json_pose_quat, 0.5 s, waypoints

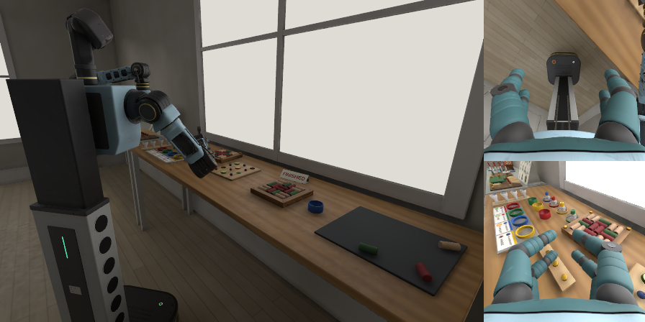R 635 -176 937, 90 30 -31, 32 -95 0, 22, tips 19 -19 131, 19 19 131, -19 19 131, -19 -19 131. L 369 -9 1122, 0 0 -100, 0 -100 0, 112, tips 19 66 131, 19 -66 131, -19 -66 131, -19 66 131. Base. Camera -737 -724 1283, 93 20 -29, 21 -98 0
{"right": {"position": [0.635, -0.176, 0.937], "rotation": [0.094, -0.798, -0.132, -0.580], "gripper": 0.022, "thumb": [0.019, -0.019, 0.131], "index": [0.019, 0.019, 0.131], "middle": [-0.019, 0.019, 0.131], "ring": [-0.019, -0.019, 0.131]}, "left": {"position": [0.369, -0.009, 1.122], "rotation": [0.001, -1.000, 0.000, 0.001], "gripper": 0.112, "thumb": [0.019, 0.066, 0.131], "index": [0.019, -0.066, 0.131], "middle": [-0.019, -0.066, 0.131], "ring": [-0.019, 0.066, 0.131]}, "base": [0.000, 0.000, 0.000]}

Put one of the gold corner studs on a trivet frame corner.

{"right": {"position": [0.630, -0.176, 0.853], "rotation": [0.031, -0.808, -0.041, -0.587], "index": [0.019, 0.018, 0.130], "middle": [-0.019, 0.018, 0.130], "ring": [-0.019, -0.018, 0.130]}, "left": {"position": [0.369, -0.008, 1.122]}}
